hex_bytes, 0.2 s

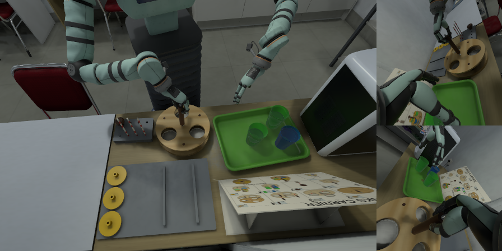R -54 568 433, 0 100 0, 86 0 -51, 14, tips 13 26 104, 21 52 105, 5 53 105. L 194 553 490, 0 100 0, 65 0 76, 81, tips 13 10 103, 18 -89 104, 3 -89 105. Base. Camera 756, -4 85 53, 100 4 0

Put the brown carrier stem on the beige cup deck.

802800841800800800FE8800800800800800800800800800800800800800800800000800800800800800800800800800800800800
